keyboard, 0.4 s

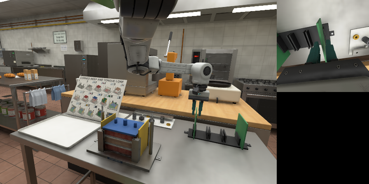R 316 266 713, 0 100 0, -92 0 39, 20. Base. Camera 400, 1 22 98, 100 -3 0

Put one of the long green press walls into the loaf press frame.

> f1 x20
